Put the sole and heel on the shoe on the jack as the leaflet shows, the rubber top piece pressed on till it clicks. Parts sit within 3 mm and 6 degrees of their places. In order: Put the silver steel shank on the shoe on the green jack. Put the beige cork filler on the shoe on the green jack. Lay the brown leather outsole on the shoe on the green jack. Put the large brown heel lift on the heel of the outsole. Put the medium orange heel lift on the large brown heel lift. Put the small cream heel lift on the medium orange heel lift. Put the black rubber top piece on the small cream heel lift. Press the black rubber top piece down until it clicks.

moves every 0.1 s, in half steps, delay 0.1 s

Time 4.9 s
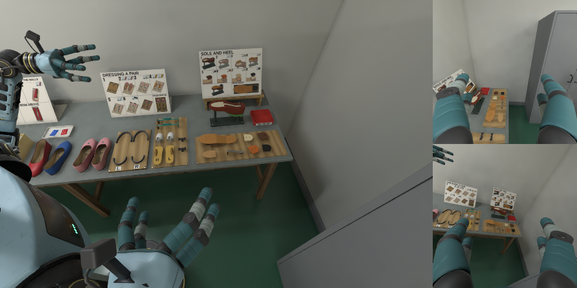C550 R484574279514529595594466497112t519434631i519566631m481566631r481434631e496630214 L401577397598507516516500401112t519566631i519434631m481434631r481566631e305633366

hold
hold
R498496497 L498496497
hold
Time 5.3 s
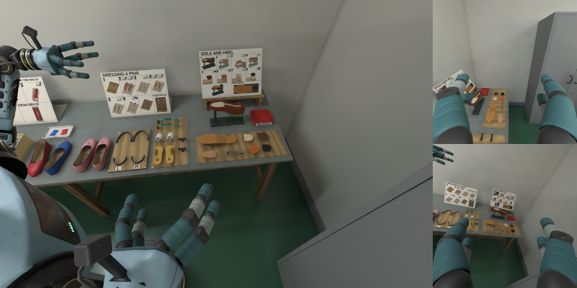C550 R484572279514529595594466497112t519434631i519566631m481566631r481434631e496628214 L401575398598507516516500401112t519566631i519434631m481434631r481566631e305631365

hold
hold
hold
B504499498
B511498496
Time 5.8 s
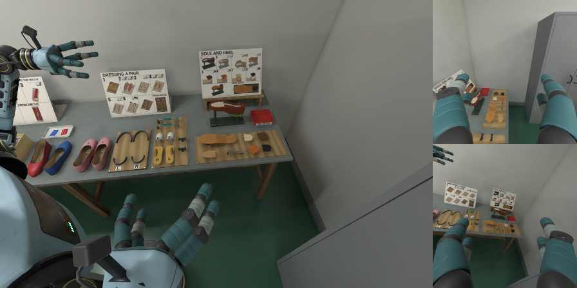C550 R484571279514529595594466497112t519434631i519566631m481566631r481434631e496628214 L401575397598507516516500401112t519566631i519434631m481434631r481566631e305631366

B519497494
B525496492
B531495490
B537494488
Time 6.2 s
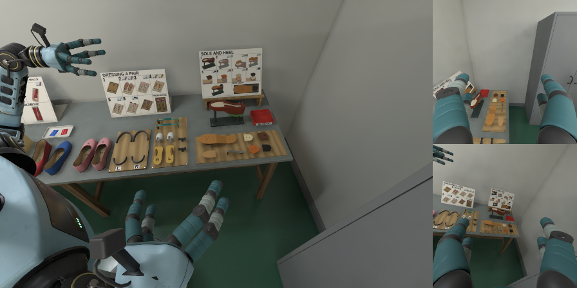C550 R489571281516529594594466495112t519434631i519566631m481566631r481434631e501628217 L408575401599507514514500401112t519566631i519434631m481434631r481566631e313631372

B542493486
B547492484
B551491482
B554490481
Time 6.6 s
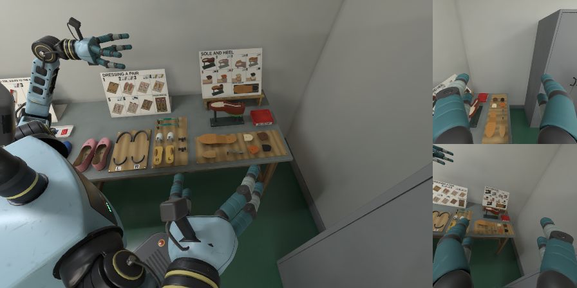C550 R504571288520529594594466491112t519434631i519566631m481566631r481434631e513628223 L429575412599507510510500400112t519566631i519434631m481434631r481566631e331631386

B557490481
B559490480
B561489479
B561489479
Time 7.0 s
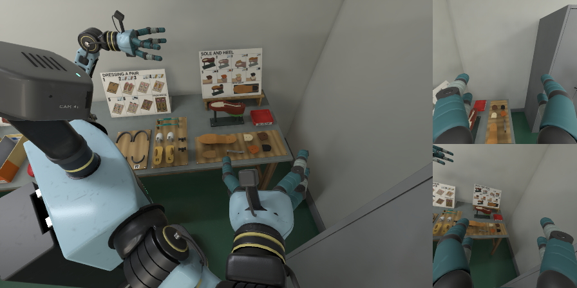C550 R526571296525529592593466485112t519434631i519566631m481566631r481434631e530628231 L458575424600507504504500400112t519566631i519434631m481434631r481566631e359631404

B561489480
B560490480
B558490480
B555490481
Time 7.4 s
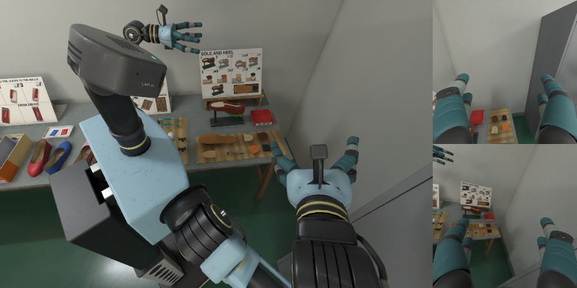C550 R549571304531529591592466480112t519434631i519566631m481566631r481434631e549628238 L489575436600507498498500400112t519566631i519434631m481434631r481566631e389631422

B551491483
B547492484
B543493486
B538493487
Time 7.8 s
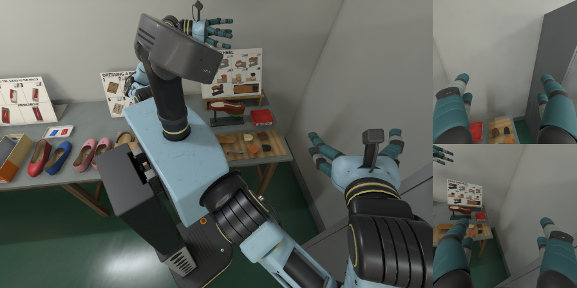C550 R570571309536529589591466475112t519434631i519566631m481566631r481434631e566628244 L517575444599507492492500400112t519566631i519434631m481434631r481566631e416631436

B532494489
B525496491
B519497494
R491498498 B513498496
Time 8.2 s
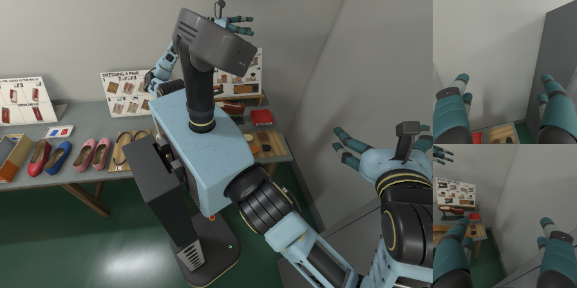C550 R583571312539529587590466472112t519434631i519566631m481566631r481434631e576628246 L535575449599507489489500401112t519566631i519434631m481434631r481566631e433631443

hold
hold
hold
hold
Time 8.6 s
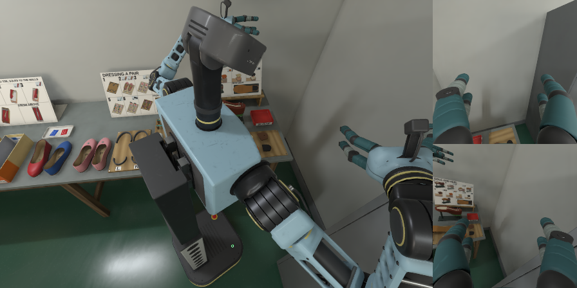C550 R585571312539529587589466471112t519434631i519566631m481566631r481434631e579628247 L538575449599507488488500401112t519566631i519434631m481434631r481566631e437631445

hold
hold
hold
hold
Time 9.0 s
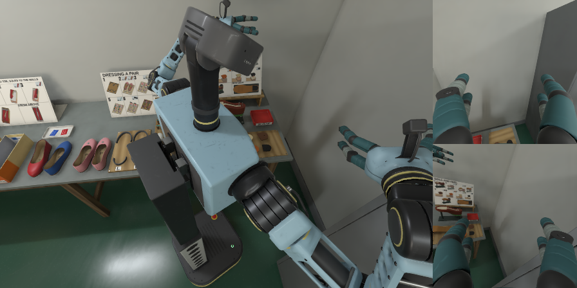C550 R585571312540529587589466471112t519434631i519566631m481566631r481434631e579628247 L538575449599507488488500401112t519566631i519434631m481434631r481566631e437630445

hold
E501500
E515505
E542513
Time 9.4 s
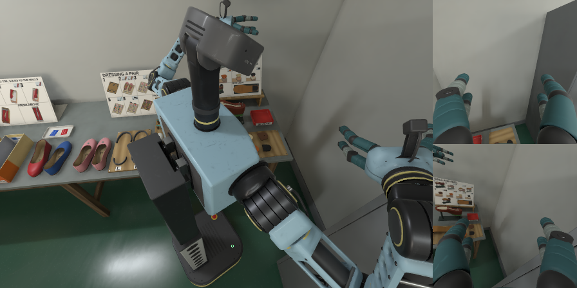C550 R585571312539529587589466471112t519434631i519566631m481566631r481434631e579628247 L538575449599507488488500401112t519566631i519434631m481434631r481566631e437631445

E572523
E589528
E585527
E559519
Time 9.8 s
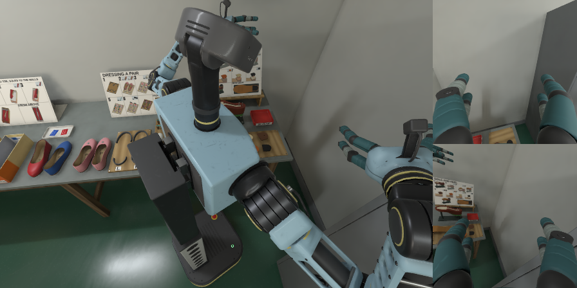C550 R585571312539529587589466471112t519434631i519566631m481566631r481434631e579628247 L538575449599507488488500401112t519566631i519434631m481434631r481566631e437631445

hold
hold
hold
hold
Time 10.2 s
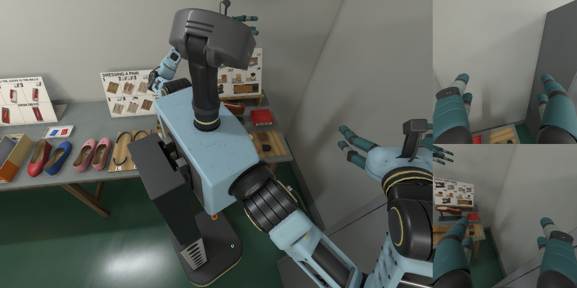C550 R585571312539529587589466471112t519434631i519566631m481566631r481434631e579628247 L538575449599507488488500401112t519566631i519434631m481434631r481566631e437631445

hold
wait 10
L497514499t500497500i500504500m500504500r500496500
L495532498t500488500i500512500m500512500r500488500
L493556499t500488500i500512500m500512500r500488500
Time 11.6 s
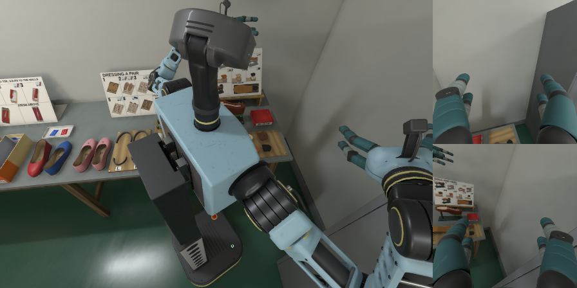C550 R585571312539529587589466471112t519434631i519566631m481566631r481434631e579628247 L538576449599507488488500401112t519564631i519436631m481436631r481564631e437631445

L492574502t500489500i500511500m500511500r500489500
L492592502t500489500i500511500m500511500r500489500
L489602501t500489496i500511498m500511498r500489498
L489608501t500489491i500511493m500511493r500489493
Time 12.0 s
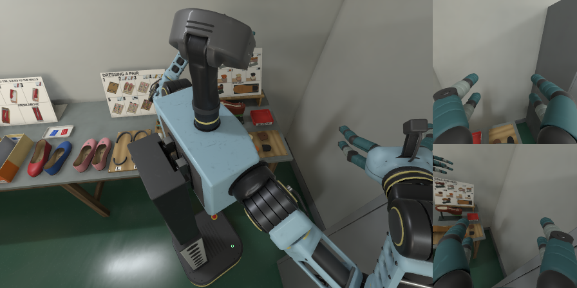C550 R585571312539529587589466471112t519434631i519566631m481566631r481434631e579628247 L537590450599506488488500401081t519548631i519451631m481451631r481549631e437642438

L489610501500500504500t500483483i500513486m500513486r500487486e484556421
L491610500500498518500t500486484i500516483m500516483r500484483
L491610500501498533500t500489488i500513486m500513486r500487486
L490610498500496545500t500492493i500509490m500509490r500491490
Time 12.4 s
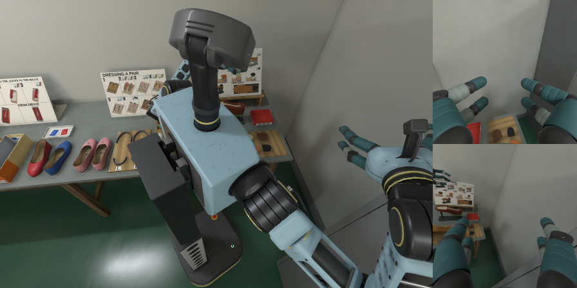C550 R585571312539529587589466471112t519434631i519566631m481566631r481434631e579628247 L535609450599512489489499401045t519529614i519468617m481468617r481532617e434653424

L490608498500496549500t500491497i500508494m500508494r500492494
L491608495500496549500t500497499i500508497m500508497r500492497
L492606493502496550500t500499499i500501499m500502499r500499499
L491606491501496548500t500494497i500505496m500505496r500495496
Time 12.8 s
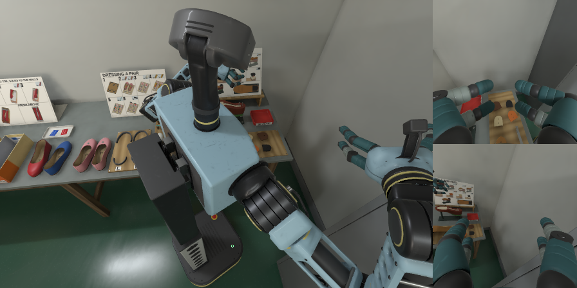C550 R585571312539529587589466471112t519434631i519566631m481566631r481434631e579628247 L534629450592538491492496400027t519521609i519478610m481478610r481522610e428649422

L491606487501496551500t500497500i500503499m500503499r500497499
L492606484500496549500t500497498i500508496m500507496r500492496
L495606480500496549500t500501501i500502501m500501501r500498501
L496608478501496548500
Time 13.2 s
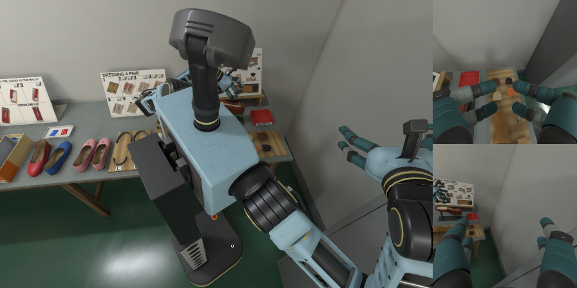C550 R585571312539529587589466471112t519434631i519566631m481566631r481434631e579628247 L533649448577563493495494400019t519518608i519483607m481483607r481517607e425643425

L497606475501496548500i500498502r500502502
L495604471501496548500
L498604468500496549500
L498602463500496549500
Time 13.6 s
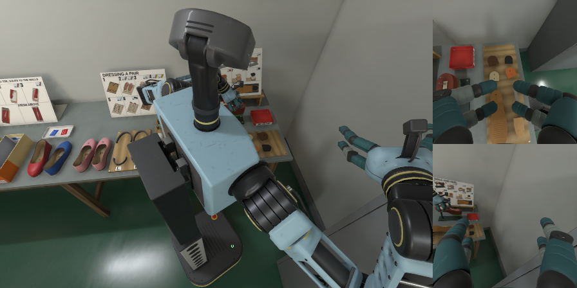C550 R585571312540529587589466471112t519434631i519566631m481566631r481434631e579628247 L532668443556583494499493400021t519519609i519482609m481481609r481518609e426636434

L494604465501494548500e572460569
L492602466501494548500e577526534
L495602462501494548500e582582500
L499600456501496548500e589602481
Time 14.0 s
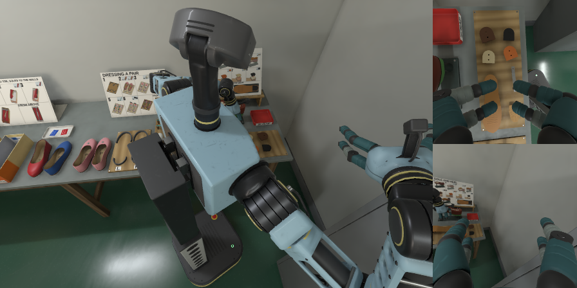C550 R585571312540529587589466471112t519434631i519566631m481566631r481434631e579628247 L531687437530595496505494400021t519519609i519481609m481481609r481519609e437630446

L500600451501498548500e592598470
L501600453501498547500e592586466
L502602454501498547500e591574462
L500600460501496547500e589562459
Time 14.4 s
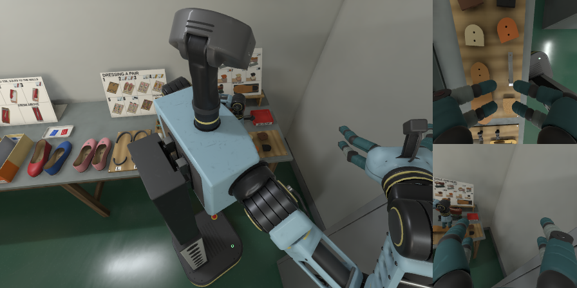C550 R585571312540529587589466471112t519434631i519566631m481566631r481434631e579628247 L531705430501600496509496400021t519519609i519481609m481481609r481519609e452647442

L500596464501496544500e586552458
L499582471501498538500
L499570480502498530500
L497552490502498521500e551508486
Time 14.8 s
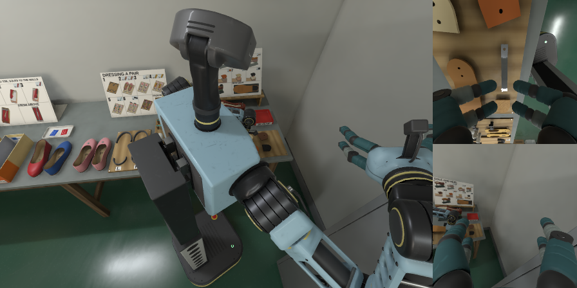C550 R585571312540529587589466471112t519434631i519566631m481566631r481434631e579628247 L531722424475597496511498401021t519519609i519481609m481481609r481519609e468656435

L498536496501498515500e538500495
L498520501e522496500
hold
hold
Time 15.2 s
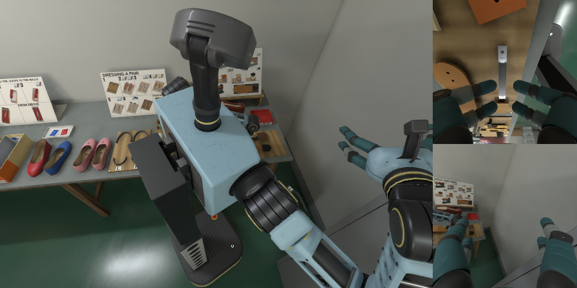C550 R585571312540529587589466471112t519434631i519566631m481566631r481434631e579628247 L531728423466594496512500401021t519519609i519481609m481481609r481519609e475657433

hold
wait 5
L496500500
hold
hold
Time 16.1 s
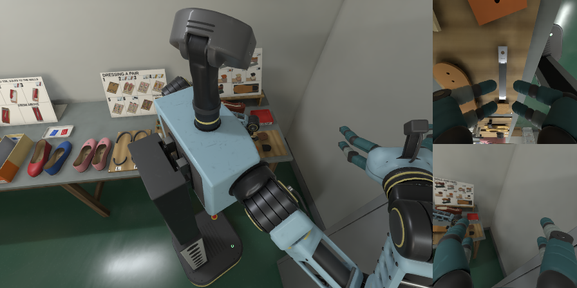C550 R585571312539529587589466471112t519434631i519566631m481566631r481434631e579628247 L531728423466594496512500401021t519519609i519481609m481481609r481519609e475657433

hold
L499514503
L500528504500502500500
L498542505
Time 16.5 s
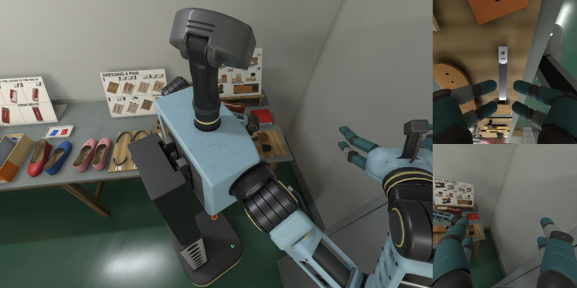C550 R585571312539529587589466471112t519434631i519566631m481566631r481434631e579628247 L530729424466594496512500401021t519519609i519481609m481481609r481519609e475657433

L498544505
L497538504
L498526501
hold
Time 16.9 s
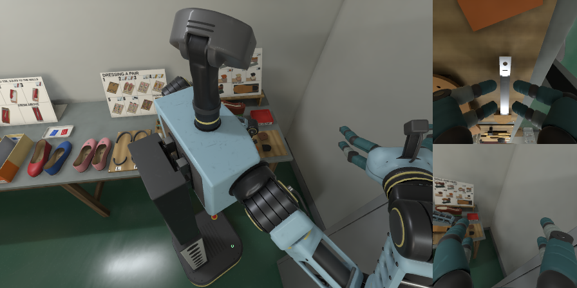C550 R585571312539529587589466471112t519434631i519566631m481566631r481434631e579628247 L531736424466594496512500401021t519519609i519481609m481481609r481519609e477658431

hold
hold
L498500501
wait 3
Lt500495500i500505500m500505500r500495500
hold
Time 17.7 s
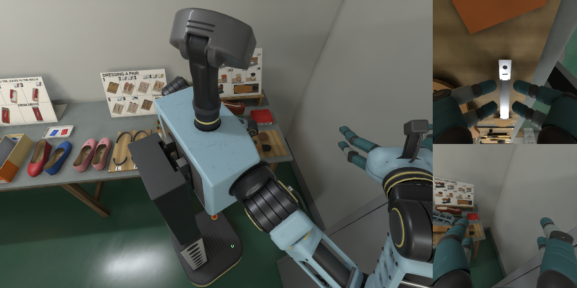C550 R585571312539529587589466471112t519434631i519566631m481566631r481434631e579628247 L531738424466594496512500401021t519519609i519481609m481481609r481519609e478659430

Lt500495500i500505500m500505500r500495500
Lt500495500i500505500m500505500r500495500
Lt500495500i500505500m500505500r500495500
Lt500495500i500505500m500505500r500495500
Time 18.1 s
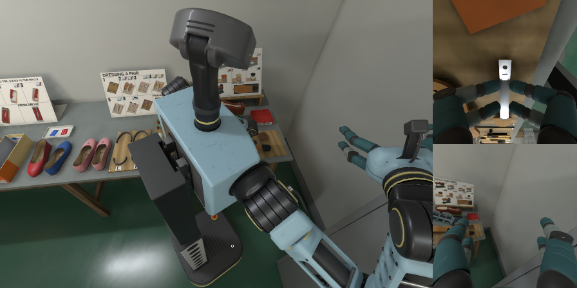C550 R585571312539529587589466471112t519434631i519566631m481566631r481434631e579628247 L531738424466594496512500401009t519512609i519487609m481487609r481513609e478659430

Lt500500499i500501500m500501500r500499500
Lt500498499i500503498m500503498r500497498
Li500504498m500503498r500497498
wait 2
L496492500
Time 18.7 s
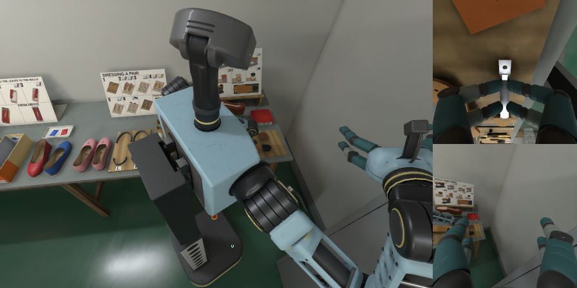C550 R585571312539529587589466471112t519434631i519566631m481566631r481434631e579628247 L531737424466594496512500401004t519510609i519490609m481490609r481510609e478659430

L496478500
L497456504t500497498
L497436513
L495420536
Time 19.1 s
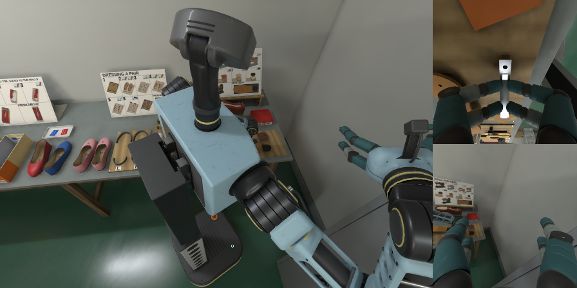C550 R585571312539529587589466471112t519434631i519566631m481566631r481434631e579628247 L531734425467594496511500401004t519510609i519490609m481490609r481510609e476658432

L494410561500500500500e481472538
L492408584e480466541
L491410596500500500500
L491414600499500498500e485448547
